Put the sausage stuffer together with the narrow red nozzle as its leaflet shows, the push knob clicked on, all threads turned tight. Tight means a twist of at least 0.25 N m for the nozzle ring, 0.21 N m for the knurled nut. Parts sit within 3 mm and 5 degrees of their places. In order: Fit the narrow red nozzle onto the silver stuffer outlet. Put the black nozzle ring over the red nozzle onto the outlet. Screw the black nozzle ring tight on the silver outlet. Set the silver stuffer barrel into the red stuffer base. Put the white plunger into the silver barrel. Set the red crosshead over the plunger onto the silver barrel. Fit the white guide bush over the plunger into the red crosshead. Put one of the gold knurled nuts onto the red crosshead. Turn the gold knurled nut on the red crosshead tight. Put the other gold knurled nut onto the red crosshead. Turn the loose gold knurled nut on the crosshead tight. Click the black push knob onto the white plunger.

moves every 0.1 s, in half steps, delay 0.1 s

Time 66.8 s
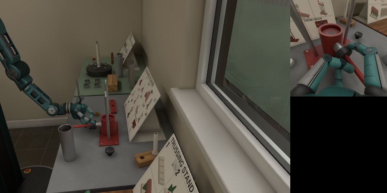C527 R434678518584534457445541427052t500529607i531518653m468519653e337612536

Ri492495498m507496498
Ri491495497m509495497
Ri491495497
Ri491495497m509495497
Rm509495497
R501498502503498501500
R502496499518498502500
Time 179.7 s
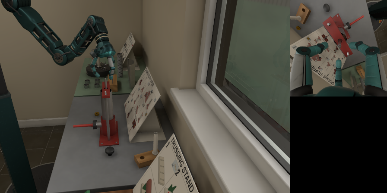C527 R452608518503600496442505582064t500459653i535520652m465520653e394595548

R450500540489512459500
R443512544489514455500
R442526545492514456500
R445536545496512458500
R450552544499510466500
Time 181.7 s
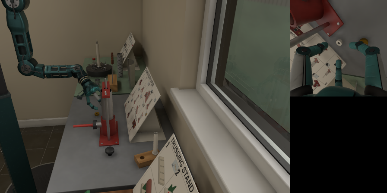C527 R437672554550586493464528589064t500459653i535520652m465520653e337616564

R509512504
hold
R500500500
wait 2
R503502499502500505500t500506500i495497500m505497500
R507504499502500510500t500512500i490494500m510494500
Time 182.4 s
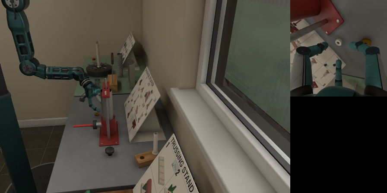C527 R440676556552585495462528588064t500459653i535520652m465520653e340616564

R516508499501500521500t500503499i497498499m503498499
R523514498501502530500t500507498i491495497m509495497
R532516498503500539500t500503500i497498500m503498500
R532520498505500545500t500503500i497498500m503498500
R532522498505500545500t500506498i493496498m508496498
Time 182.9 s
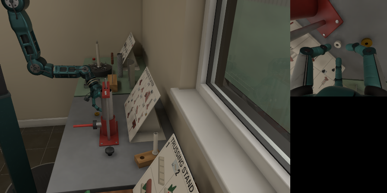C527 R444679556533594497458518589042t500470651i526515651m475515651e353615566

R528524498505500540500t500499501i501501501m499500501
R521526497503500530500t500504499i496498499m504498499
R514528498501500521500t500498502i503501502m497502502
R507528499501500512500
R504524502500500504500t500498501
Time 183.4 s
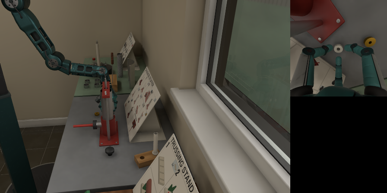C527 R449685555504600500455502589036t500473651i523513651m478513651e377608567

R500518500499500502500
R500510500
R500504500
hold
hold
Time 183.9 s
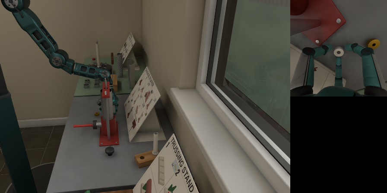C527 R450690555500600500455500589040t500471653i525514652m476514653e381606567

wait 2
Rt500505500i496498500m505497500
R499502502
Rt500505500i496498500
Rt500505500i496498500m505497500
Rt500505500i496498500m505497500
Rt500505500i496498500m505497500
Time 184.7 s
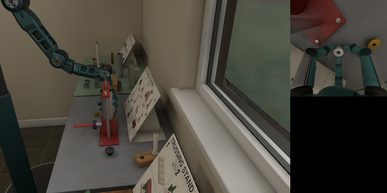C527 R449690555500600500455500589029t500477653i521512652m481511653e381606567

Rt500503500i496497500m502499500
Rt500504498i496497498m505497497
Rt500508496i489494495m511494494
Rt500512494i486492492m515491491
Rt500509496i489493494m512493494
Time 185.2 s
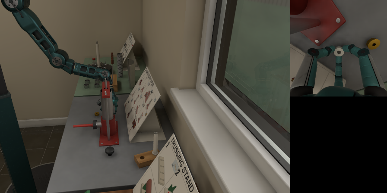C527 R449690555500600500455500589022t500481652i518510653m484509652e381606567

R500494500
R500484500
R499472506500498496500
R497464512501498489500
R494454522500496478500
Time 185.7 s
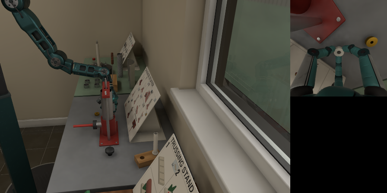C527 R450686556502600500454501589022t500481652i518510652m484509652e379607567

R491446531500492469500t500510495i487493493m513493493
R485442544499490460500t500511495i486492492m515492492
R485440555500488453500t500512494i484491491m516491491
R484438566502486454500
R485438573503482461500i485491492
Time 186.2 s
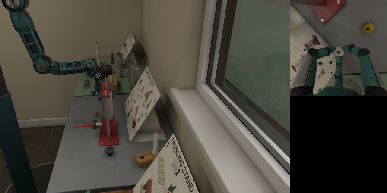C527 R448671567534594501450517585021t500481652i517510652m484509652e357615568

R486440580504480473500
R489446583503480484500
R488450585503480490500
R485456586502478496500
R487460587502476501500
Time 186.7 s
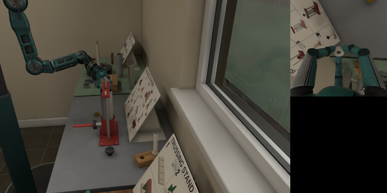C527 R445658585550586510442525577021t500481652i517510652m484509652e346616567

R487462587502476501500
R488464585502476501500t500510496i487493494m514492493
R488460585502478501500t500509496i489494494m512493494
R488462576503480499500
R489466568502482496500t500508497i489494495m511493495
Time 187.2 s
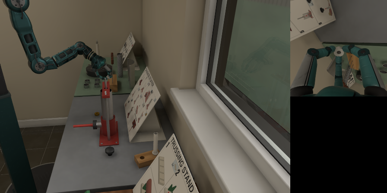C527 R441646610546586521426524563022t500481652i518510652m484509652e349616570

R492474549502486496500
R494482530502490496500
R498490514
hold
hold
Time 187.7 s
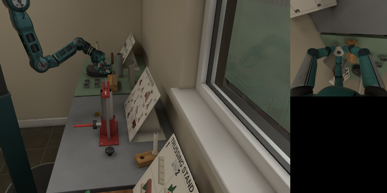C527 R439641620546585526421526556022t500481652i518510652m484509652e350615573

hold
B499500497
B497500490
B493500478
R499500497 B489500465
B485501454
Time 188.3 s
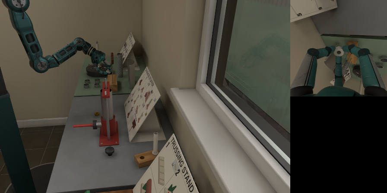C527 R440642616547585525423526558022t500481652i518510652m484509652e350615572

R498498495 B481501444
R500498496 B478501436
B476501429
B475502423
B474502419
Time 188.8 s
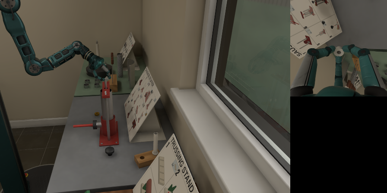C527 R442642589551585516434526571022t500481652i518510652m484509652e345615561

B473502417
B472502418
B473502419
B474502423
B476502428
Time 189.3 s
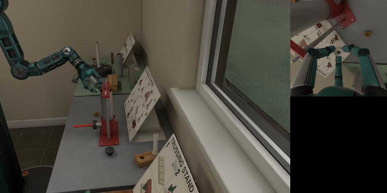C527 R435641542553585499460526588022t500481652i518510652m484509652e335615547

B478502435
B482501445
B485501455
B488501465
B492501475
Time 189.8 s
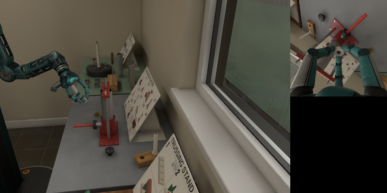C527 R421641513552585488480526595022t500481652i518510652m484509652e324615540

R501500502 B496501488
R501500504
R503502503
hold
hold
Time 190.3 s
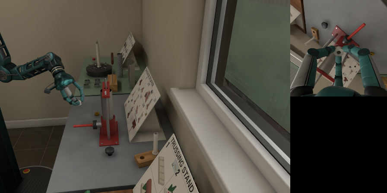C527 R417641508551585485485526595022t500481652i518510652m484509652e322615538

hold
R497490503501500502500 B500500500
R496480508501498504500
R498464513502498506500
R502448516503498508500
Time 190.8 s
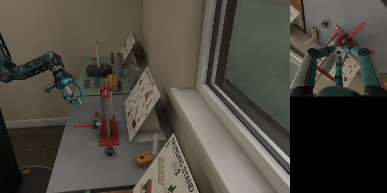C527 R417640508550585486484525595022t500481652i518510652m484509652e323615538

R507432521503496508500
R514420521501496510500
R526416520501496510500
R538416516503496509500t500510496m512492494
R552422513504496511500m512492494
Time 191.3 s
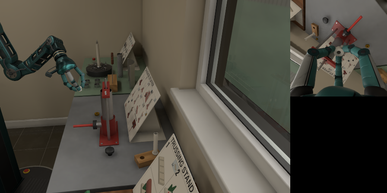C527 R420622513544589488480523595022t500481652i518510652m484509652e336612539

R562430512505496513500i489493495
R569442509504496518500
R570452505506498521500
R569464503506498528500
R564474501506498530500t500510495i488493494m513492493
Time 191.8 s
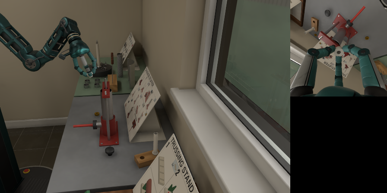C527 R433607516534594493474517595022t500481652i518510652m484509652e363598538

R558486501506498530500t500511495i486492493m514491492
R551492499506498528500t500513494i485491492m516490491
R542498498504498522500m516490491
R532500499502500518500i485491492m516490491
R519500500502500512500t500512494i485491492m516490491
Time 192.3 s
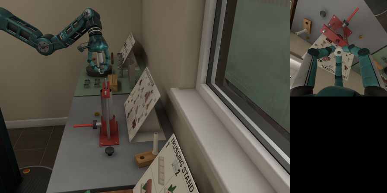C527 R448602516508600498470504595021t500481652i518510652m484509652e381577536

R511498500502500506500
R506500498501500502500
R502500499
hold
hold
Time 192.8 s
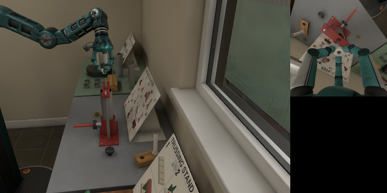C527 R451602516500600500470500595021t500482652i518510652m484509652e385570536

hold
R502508499
R502514499
R502524499
R502530499
R502532499502500499500
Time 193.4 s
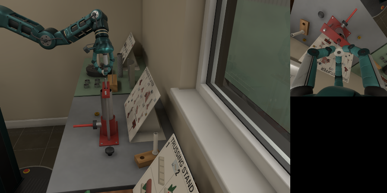C527 R452605516500600500470500595021t500482652i518510652m484509652e385571536

R502528499
R500524500
R500522500
R500516500
R500512500
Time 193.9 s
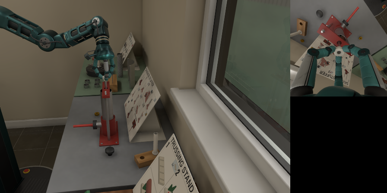C527 R452611516500600500470500595021t500482652i518510652m484509652e383573536

hold
hold
hold
R500504500
R500510500
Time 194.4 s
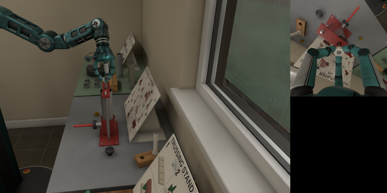C527 R452614516500600500470500595021t500482652i518510652m484509652e383574536

R498520501
R500528500
R500532500
R500530500
R498526501
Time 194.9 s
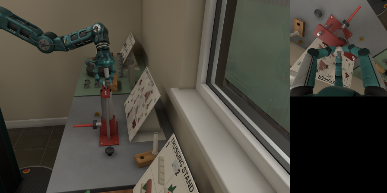C527 R452620516500600500470500595021t500482652i518510652m484509652e382576536

R500520500
R500514500
R500508500
hold
hold
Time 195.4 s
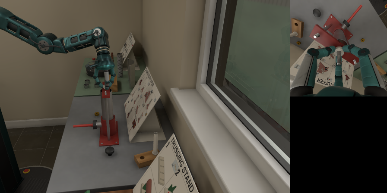C527 R452624516500600500470500595021t500481652i518510652m484509652e381577536

Rt500506497i492495496m508495496
Rt500500501i499500500m501500500
Rt500499500i501500500m499500500
Rt500499500i501501500m499501500
Rt500498500i502501500m498501500
Rt500497500i502501500m498501500
